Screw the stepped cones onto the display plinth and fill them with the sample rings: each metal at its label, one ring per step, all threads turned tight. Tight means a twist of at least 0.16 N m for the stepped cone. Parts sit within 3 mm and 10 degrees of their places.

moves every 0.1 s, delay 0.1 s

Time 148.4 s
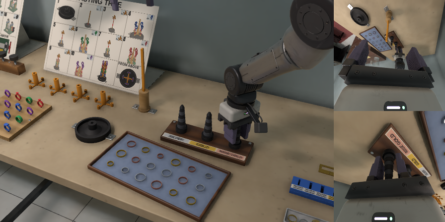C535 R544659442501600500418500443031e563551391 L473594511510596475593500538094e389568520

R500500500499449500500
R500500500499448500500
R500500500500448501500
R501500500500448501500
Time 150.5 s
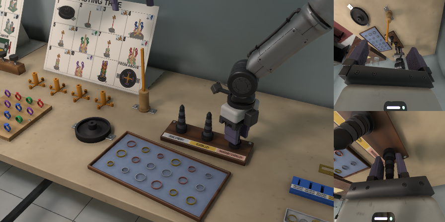C535 R544659442500600499575500566031e585544427 L473594511510596475593500538094e389568520

hold
hold
hold
hold
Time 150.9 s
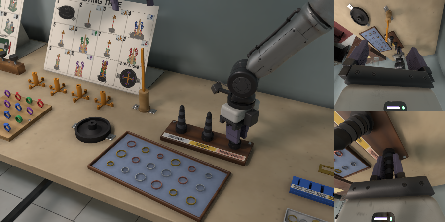C535 R544659442501600500575500566020e585544427 L473594511510596475593500538094e389568520

hold
R499500499500503501500
R499500499500520500500
R499500499500540500500
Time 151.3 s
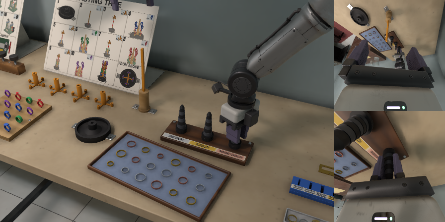C535 R544659442500600500583500556020e585544426 L473594511510596475593500538094e389568520

R499500500500550500500
R499500500500552500500
R500500500501552500500
R500500500500552500500
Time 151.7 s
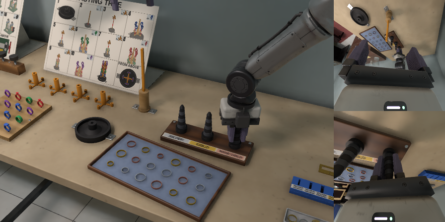C535 R544659442500600500598500482020e582545417 L473594511510596475593500538094e389568520

R500500500500552499500
R500500500500552499500e490504478
R501500500500552499500
R501500500500552499500
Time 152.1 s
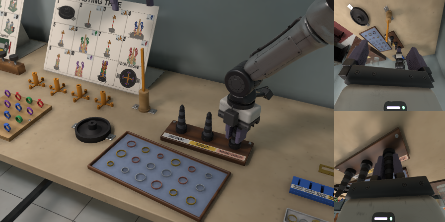C535 R543659442500600500556500417020e578547408 L473594511510596475593500538094e389568520

R501500500500552499500
R501500499500552499500
R501500499500552499500
R501500499500551499500
